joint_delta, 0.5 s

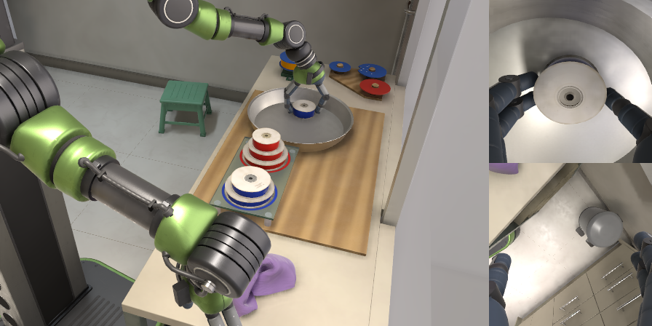R joints -1 41 39 17 -111 26, 645 -183 134, 10 -1 -100, 91 -41 9, 126, tips 0 -75 146, 12 74 147, -12 74 147. L joints 53 22 53 27 -42 136, 442 647 34, -1 0 -100, 91 42 -1, 66, tips 0 42 145, 12 -41 147, -12 -40 147. Torso joints 828. Base. Camera 868 -524 779, -37 70 -62, 87 49 4

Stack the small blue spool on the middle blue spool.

R500500501500500500500 L499485552482467526483t500486498i500511499m500510499 B500500500
